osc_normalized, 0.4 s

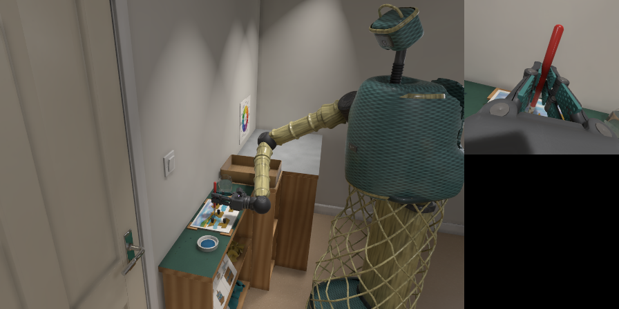R 763 -225 130, 86 -50 2, -50 -86 0, 12. Camera 1033 1161 944, -23 -89 -38, -97 24 1

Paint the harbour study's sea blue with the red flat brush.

[0.025, 0.052, 0.007, -0.036, 0.018, -0.003, 1.00]
